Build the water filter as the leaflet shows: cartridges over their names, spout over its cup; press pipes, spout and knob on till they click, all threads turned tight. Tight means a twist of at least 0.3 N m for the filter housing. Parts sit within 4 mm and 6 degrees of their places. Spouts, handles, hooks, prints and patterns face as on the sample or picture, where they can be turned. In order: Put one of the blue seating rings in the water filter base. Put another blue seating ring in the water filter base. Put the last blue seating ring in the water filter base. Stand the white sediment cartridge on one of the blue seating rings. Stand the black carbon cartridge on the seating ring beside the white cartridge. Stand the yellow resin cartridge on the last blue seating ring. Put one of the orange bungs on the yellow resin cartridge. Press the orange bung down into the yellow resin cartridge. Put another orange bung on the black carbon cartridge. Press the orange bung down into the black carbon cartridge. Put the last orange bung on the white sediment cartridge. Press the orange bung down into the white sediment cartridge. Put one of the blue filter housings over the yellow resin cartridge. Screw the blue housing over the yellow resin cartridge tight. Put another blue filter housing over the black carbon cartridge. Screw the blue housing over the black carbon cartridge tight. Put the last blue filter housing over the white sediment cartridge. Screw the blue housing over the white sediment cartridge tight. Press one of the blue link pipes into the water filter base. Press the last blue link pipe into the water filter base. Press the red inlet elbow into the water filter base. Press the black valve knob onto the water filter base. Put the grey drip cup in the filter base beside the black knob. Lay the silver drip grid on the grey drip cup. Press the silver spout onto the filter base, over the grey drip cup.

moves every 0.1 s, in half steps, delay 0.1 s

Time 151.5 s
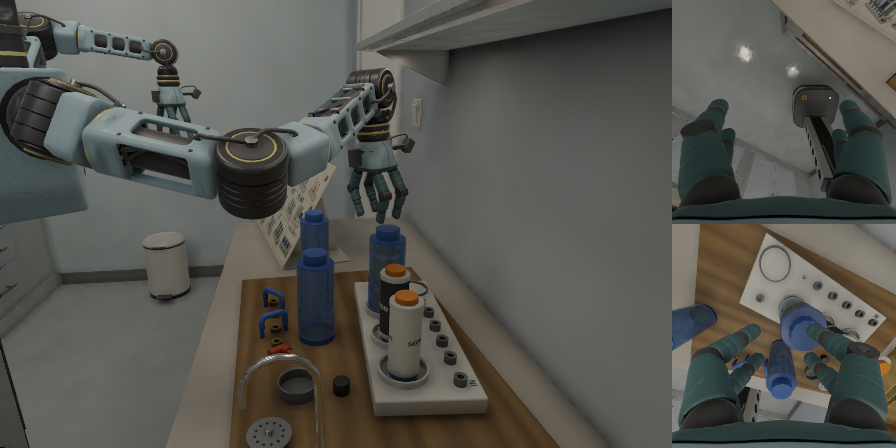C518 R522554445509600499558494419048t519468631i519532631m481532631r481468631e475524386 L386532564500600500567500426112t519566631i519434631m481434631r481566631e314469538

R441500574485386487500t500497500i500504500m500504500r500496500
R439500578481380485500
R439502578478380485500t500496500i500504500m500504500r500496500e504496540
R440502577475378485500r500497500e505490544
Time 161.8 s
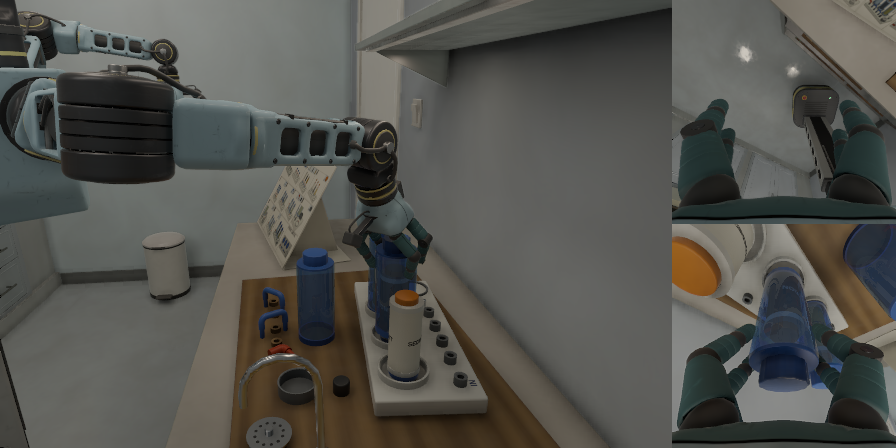C518 R527566413527591533422500563054t519465630i519535631m481535631r481465631e455506346 L386532564500600500567500426112t519566631i519434631m481434631r481566631e314469538

Ri502468491m502468491r502531492
Ri502468491m502468491r502531492
Ri502468491m502468491r502531492
R497498497i502468491m502468491r502531492
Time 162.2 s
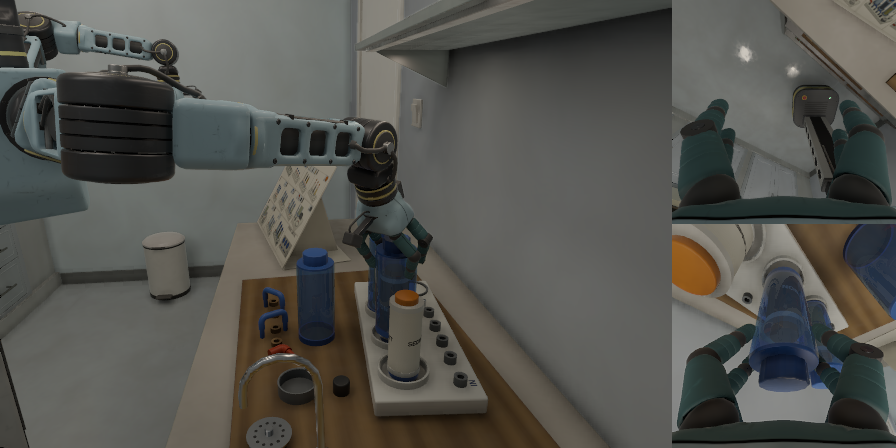C518 R528566413527591533422500563054t519465630i519535631m481535631r481465631e455506346 L386532564500600500567500426112t519566631i519434631m481434631r481566631e314469538

Ri502468491m502468491r502531492
R499498499i502468491m502468491r502531492
Ri502468491m502468491r502531492
Ri502468491m502468491r502531492
Ri502468491m502468491r502531492
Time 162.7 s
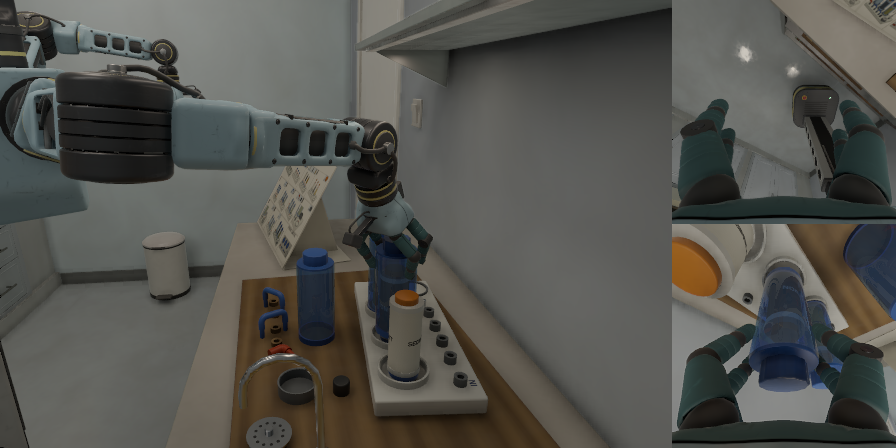C518 R528566413527590533422500563054t519465630i519535631m481535631r481465631e455506346 L386532564500600500567500426112t519566631i519434631m481434631r481566631e314469538

R497498500i502468491m502468491r502531492
R496504501497502503500i502468491m502468491r502531492
R496512501496502504500i502468491m502468491r502531492
R496512501496502504500i502468491m502468491r502531492
Ri502468491m502468491r502531492
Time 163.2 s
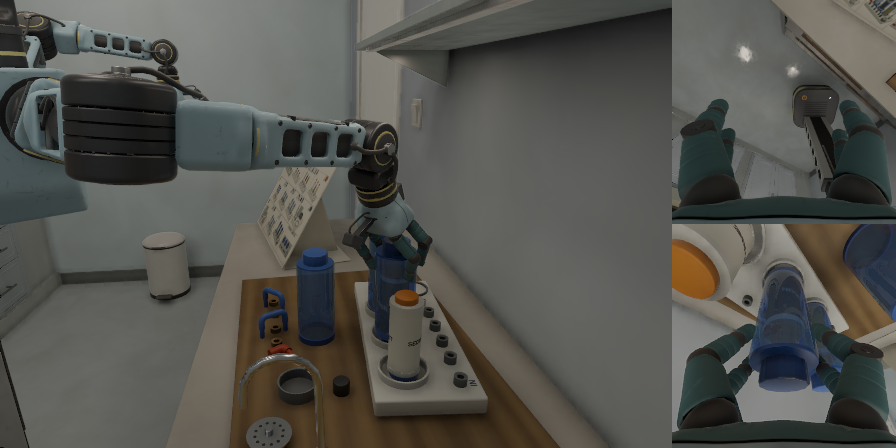C518 R528567413526591532423500563054t519465630i519535631m481535631r481465631e455506346 L386532564500600500567500426112t519566631i519434631m481434631r481566631e314469538

R497500500499500501500i502468490m502468490r502531491
Ri502468490m502468490r502531491
Ri502468490m502468490r502531491
Ri502468491m502468491r502531492
R496496498501500499500i502468491m502468491r502531492
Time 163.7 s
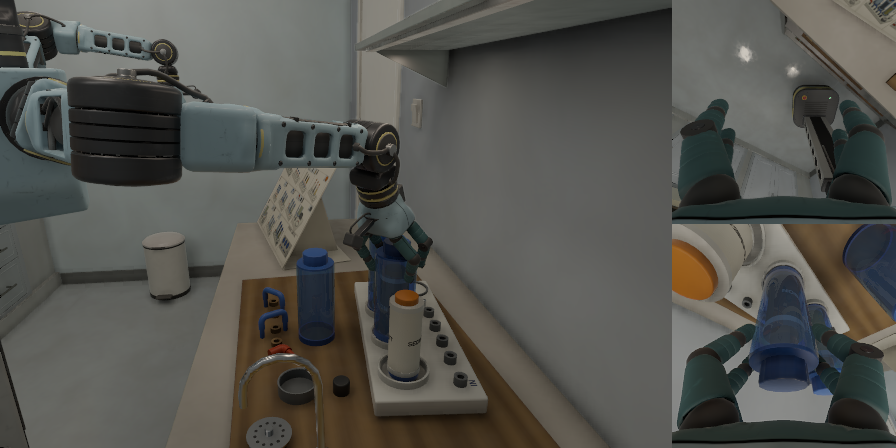C518 R528568413525592531423500563054t519465630i519535631m481535631r481465631e456507347 L386532564500600500567500426112t519566631i519434631m481434631r481566631e314469538

R494488497504500496500i502468491m502468491r502531492
R494486497i502468490m502468490r502531491
Ri502468490m502468490r502531491
R494486497503500497500i502468490m502468490r502531491
Ri502468490m502468490r502531491
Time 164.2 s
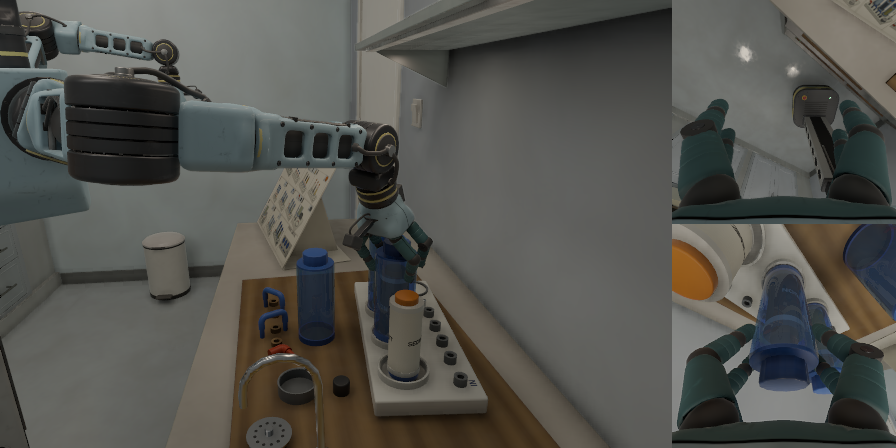C518 R528568413526591532423500563054t519465630i519535631m481535631r481464631e455506346 L387533564500600500567500426112t519566631i519434631m481434631r481566631e314469538

Ri502468491m502468491r502531492
Ri502468491m502468491r502531492
Ri502468491m502468491r502531492
R503502503i502468491m502468491r502531492
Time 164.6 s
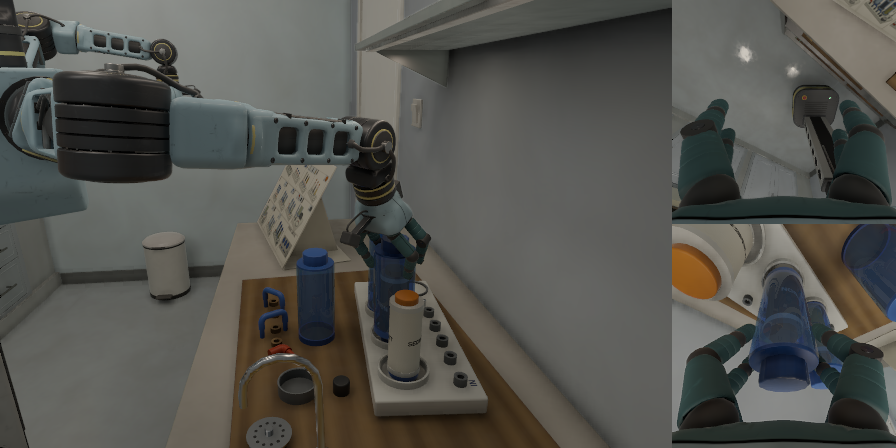C518 R527566413527591532423500563054t519465630i519535631m481535631r481465631e455506346 L386532564500600500567500426112t519566631i519434631m481434631r481566631e314469538

R503504503501500499500i502468491m502468491r502531492
R501506504i502468490m502468490r502531491
R500508503i502468490m502468490r502531491
R499506501i502468491m502468491r502531492
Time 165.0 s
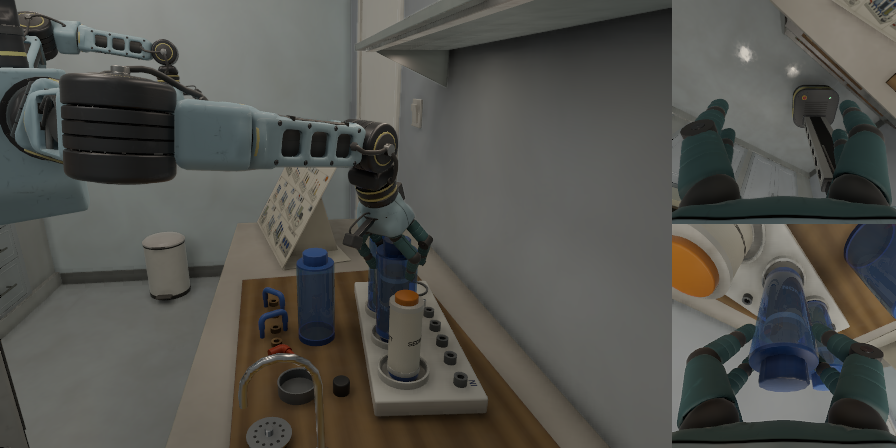C518 R528567413527591533423500563054t519465630i519535631m481535631r481465631e455506346 L386532564500600500567500426112t519566631i519434631m481434631r481566631e314469538

Ri502468491m502468491r502531492
Ri502468491m502468491r502531492
Ri502468490m502468490r502531491
Ri502468490m502468490r502531491
Ri502468491m502468491r502531492
R500496500i502468491m502468491r502531492
R501490499i502468491m502468491r502531492
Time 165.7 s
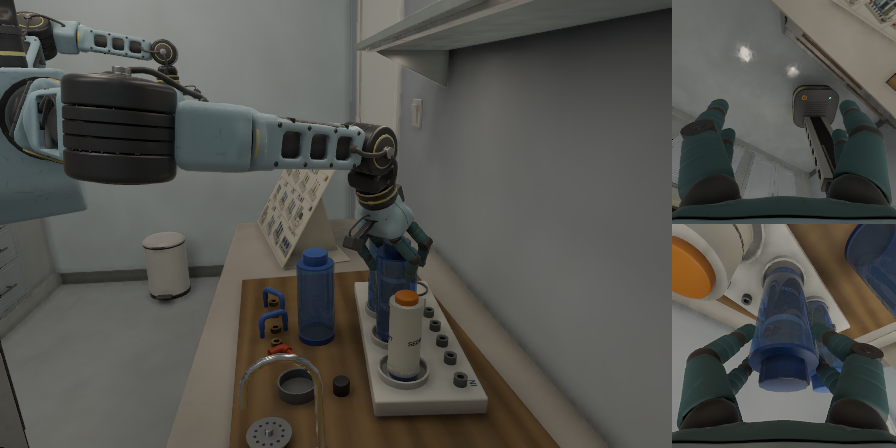C518 R528568414527590533423500563054t519465630i519535631m481535631r481465631e455507346 L386532564500600500567500426112t519566631i519434631m481434631r481566631e314469538

R504486499i502468490m502468490r502531491
Ri502468490m502468490r502531491
Ri502468491m502468491r502531492
Ri502468491m502468491r502531492
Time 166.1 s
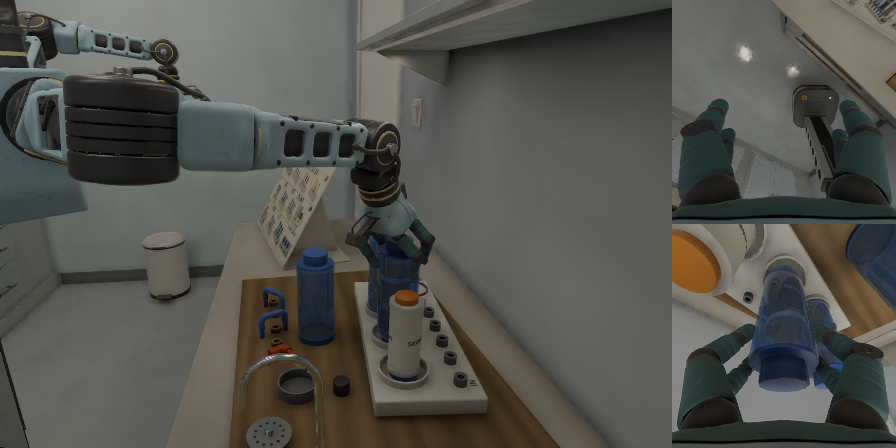C518 R529566413527591533423500563054t519465630i519535631m481535631r481465631e455507347 L386532564500600500567500426112t519566631i519434631m481434631r481566631e314469538

Ri502468491m502468491r502531492
Ri502468490m502468490r502531491
Ri502468490m502468490r502531491
Ri502468490m502468490r502531491
R497496500i502468491m502468491r502531492
Ri502468491m502468491r502531492
Ri502468490m502468490r502531491
R497496500i502468490m502468490r503531491
Ri502468490m502468490r503531491
Ri502468491m502468491r503531492
Ri502468491m503468491r503531492
R496498498i503468490m503468490r503531491
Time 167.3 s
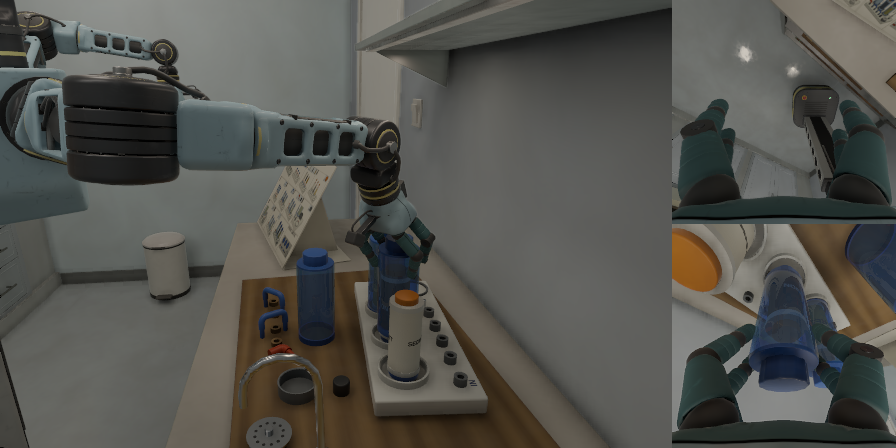C518 R529566413527591533423500563054t519465630i519535631m481535631r481465631e455507347 L386532564500600500567500426112t519566631i519434631m481434631r481566631e314469538

R494502500499500501500i503468490m503468490r503531491
R492506500497498503500i503468490m503468490r503531491
R492510500i503468491m503468491r503531492
R493510498i503468491m503468491r503531492
Ri503468490m503468490r503531491
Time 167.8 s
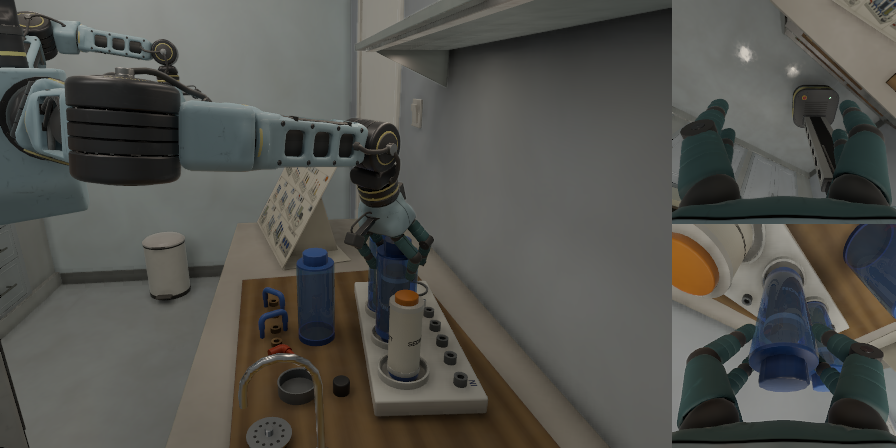C518 R528567413525591532422500563054t519465630i519535631m481535631r481465631e456507347 L386532564500600500567500426112t519566631i519434631m481434631r481566631e314469538

R496502498i503468490m503468490r503531491
R497502500i503468490m503468490r503531491
Ri503468491m503468491r503531492
R499502501499500501500i503468491m503469491r503531492
Ri503468491m503469491r503531492
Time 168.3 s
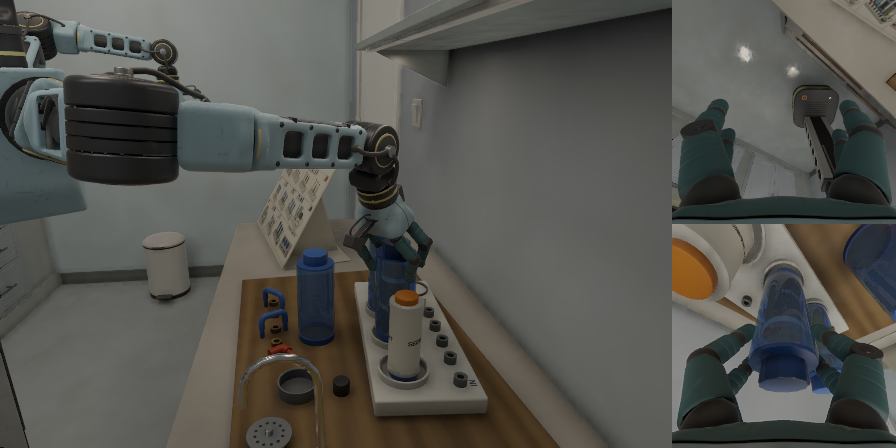C518 R528568413526591532422500563054t519465630i519535631m481535631r481465631e456507347 L386532564500600500567500426112t519566631i519434631m481434631r481566631e314469538

Ri503468491m503468491r503531492
Ri503468491m503468491r503531492
R499498499500500500500i503468491m503468491r503531492
Ri503468491m503469491r503531492
Ri503468490m503468490r503531491
Ri503468490m503468490r503531491
Ri503468491m503468491r503531492
Ri503468491m503468491r503531492
Ri503468491m503468491r503531492
Ri503468490m503468490r503531491
Rt499514498i502477495m502477495r502522496
R497500500t500504499i501493499m501493499r501507499
R497502500t500499500i500501500m500501500r500499500
Rt500497500i500503500m500503500r500497500
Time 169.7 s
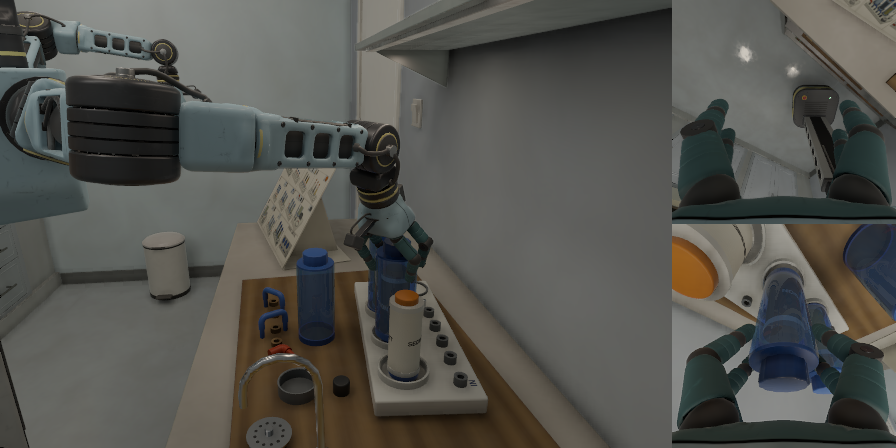C518 R528568413525591532422500563056t519464630i519536631m481536631r481464631e456507347 L386532564500600500567500426112t519566631i519434631m481434631r481566631e314469538

Rt500496500i500504500m500504500r500496500
hold
hold
hold
hold
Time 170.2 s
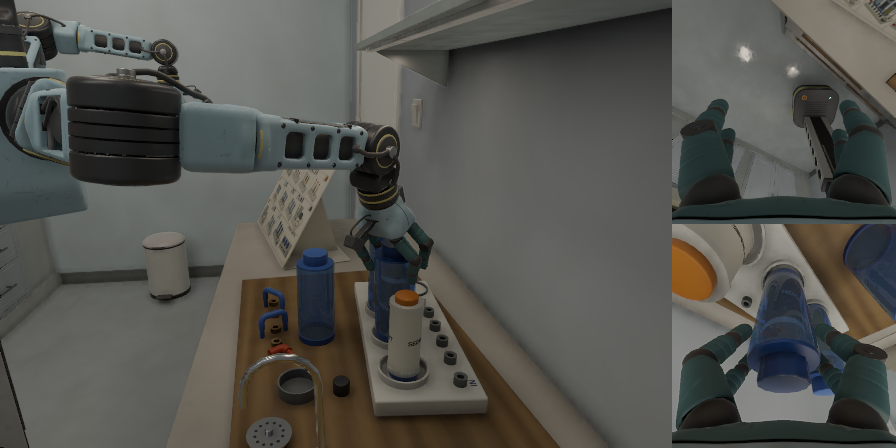C518 R528568413525592532422500563064t519460630i519540631m481540631r481460631e456507347 L386532564500600500567500426112t519566631i519434631m481434631r481566631e314469538

hold
hold
hold
hold
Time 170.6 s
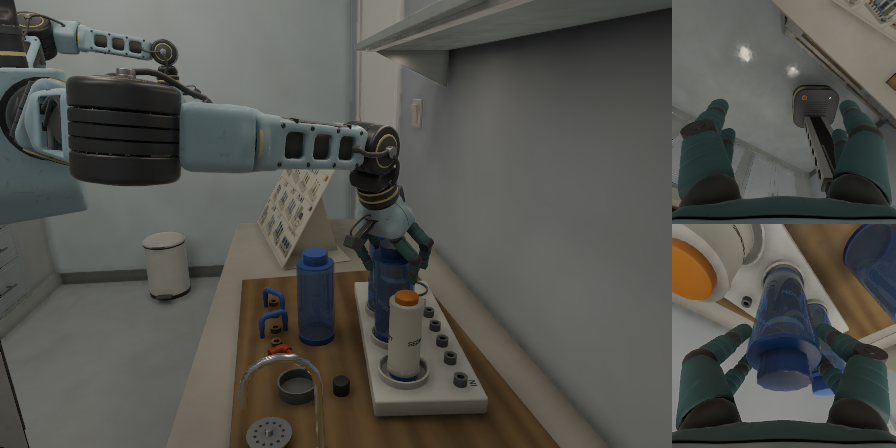C518 R528568413525591532422500563065t519459630i519541631m481540631r481460631e456507347 L386532564500600500567500426112t519566631i519434631m481434631r481566631e314469538

hold
R497466500
R494436497496494498500t500502500i500498500m500498500r500501500
R478416479483468497500t500507501i500491500m500491500r500509500
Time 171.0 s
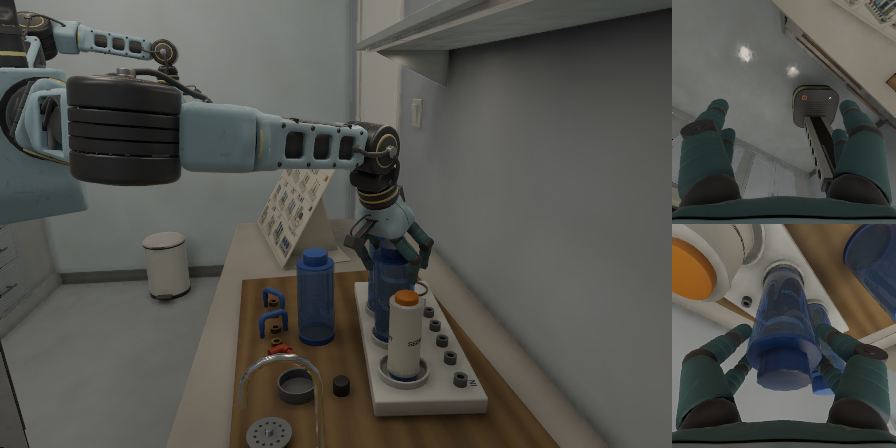C518 R528567413525591532422500563065t519459630i519541631m481540631r481460631e456507347 L386532564500600500567500426112t519566631i519434631m481434631r481566631e314469538

R462418465468438495500t500512499i500482498m500482498r500518498
R470448473461418496500t500519497i500471494m500472494r500528494
R490478493462414497500t500519497i500470494m500476494r500525494
R512504513465416500500t499513499i500479497m500487498r500512498
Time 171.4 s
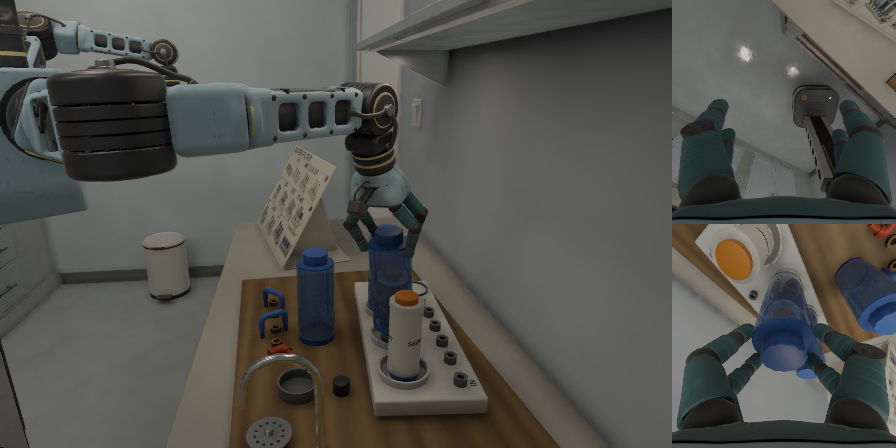C518 R524556410520595525409509541059t519463631i519538631m481531630r481469630e454505346 L386532564500600500567500426112t519566631i519434631m481434631r481566631e314469538

R523514525465418503500t499510499i500483498m500491499r500508499
R527506529463404504500
R526496528461394508500t499513498i500478496m500487498r500512498
R513502517467400509500t500521495i500467491m500476493r500523494
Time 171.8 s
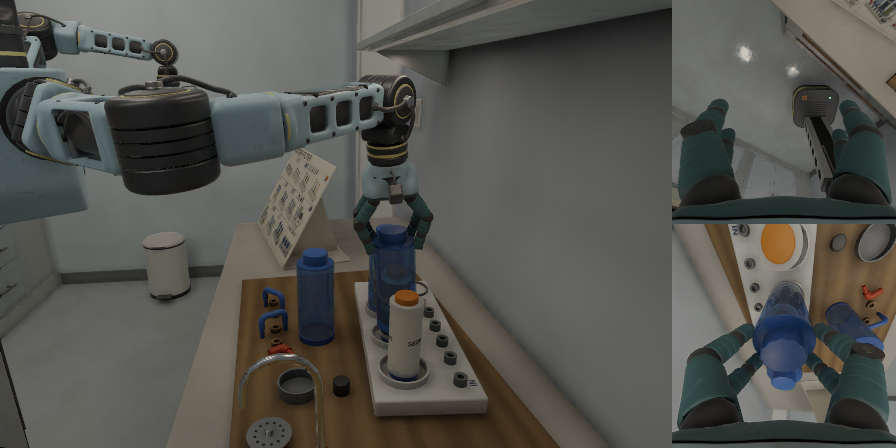C518 R527557412509599514401511493059t519463631i519538631m481531630r481469630e463510355 L386533564500600500567500426112t519566631i519434631m481434631r481566631e314469538

R501516504474420508500t500522495i500465490m500474493r500525493
R494520497483450505500
Rt499521496i500467491m500476494r500523494
R495506494t499519496i500469491m500478494r500522494
